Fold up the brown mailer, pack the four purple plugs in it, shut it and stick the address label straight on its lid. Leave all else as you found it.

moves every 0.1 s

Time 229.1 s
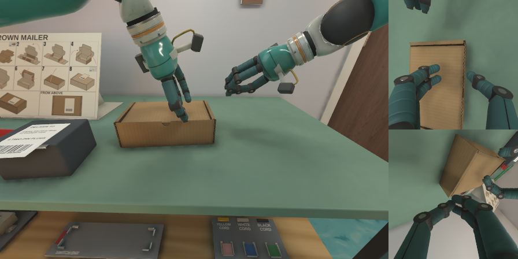C528 R528524353430560537430449450000t500496645i512505646m488504647e609444287 L495527334531590531508530405045t500532645i512469647m488471646e415492278 E493528

R527493518493502491500 L485480495516501503500t500498500i500501500m500501500
R527494518493501490500e480478504 L483484494517501503500t500495499i500504499m500503499
R527494518493501490500e483485504 L481488494518501503500t500497500i500503500m500503500
R527495518493502491500e485491505 L480493494518501503500t500496500i500504500
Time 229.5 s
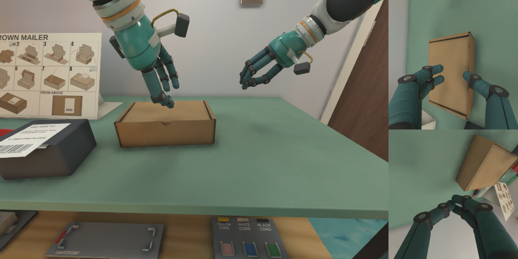C528 R540522361440573532422455457000t500496645i512505646m488504647e601433288 L488520332527581553504554416033t500526645i512474646m488476646e405491273 E493528

R526493519493502491500e487495505 L480497493518501503500t500496501i500504501
R527496518492502490500e489501507 L479503492518501504500t500498500i500501500m500501500
R526494518493502490500e490504508 L478503493519501504500t500493498i500505499m500505499
R526495518493501491500e491509509 L478504493519501503500t500497500i500502500m500502500
